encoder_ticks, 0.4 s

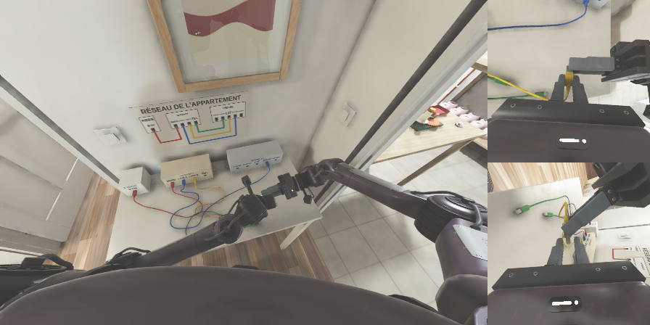R joints 56 41 -87 74 -47 48 -63, 443 -57 129, -26 89 -37, 8 40 91, 20. L joints 9 19 -60 114 16 -74 66, 410 -50 135, 51 -24 -82, 20 -90 38, 14. Torso joints 855. Base. Head 5 52. Camera 130 5 739, 61 5 -79, 9 -100 0
2687,2519,1061,2893,1511,2595,1334,20,2146,2266,1362,3349,2230,1210,2799,14,855,0,0,2048,2104,2640

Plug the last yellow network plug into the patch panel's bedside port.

2747,2556,1027,2885,1481,2617,1280,24,2161,2255,1360,3330,2232,1200,2799,0,855,0,0,2048,2103,2640
